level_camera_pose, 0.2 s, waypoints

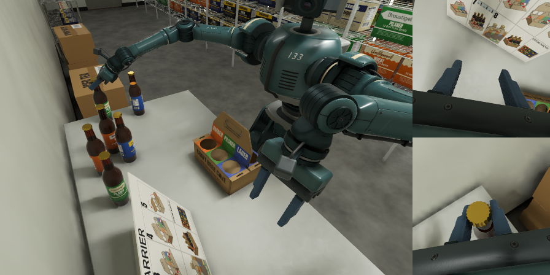R -508 509 948, -79 60 -11, -14 0 99, 29. L 125 386 250, -26 95 -17, -60 -2 80, 61. Base. Camera 1507, 1 65 76, 100 -1 0
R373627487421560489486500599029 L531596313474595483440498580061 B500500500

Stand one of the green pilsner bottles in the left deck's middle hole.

R374624487421560489486500599020 L531596313473595483440498580062
